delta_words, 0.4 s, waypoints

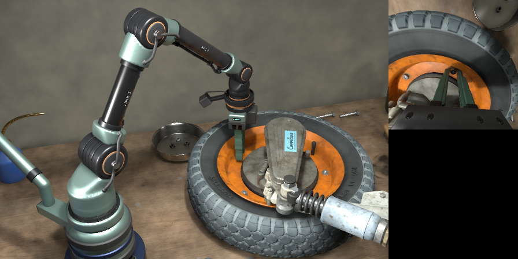R 66 876 1113, 1 100 0, 22 -1 98, 19. Camera 971, -3 58 81, 100 6 0

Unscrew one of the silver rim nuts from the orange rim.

R near 2 cw 41
